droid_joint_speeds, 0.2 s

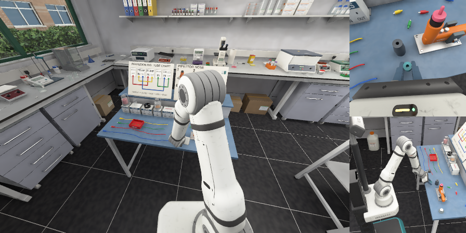R joints -22 29 134 -119 30 -23, 540 90 891, 61 -22 -76, -34 -94 1, 19. Torso joints 505. Base. Head 0 40. Camera 9 150 1546, 77 0 -64, 0 -100 0

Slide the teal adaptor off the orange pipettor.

[-0.01, 0.20, 0.01, -0.36, 0.12, 0.35, 1.00, 0.000, 0.000, 0.000, 0.00, 0.00, 0.00]
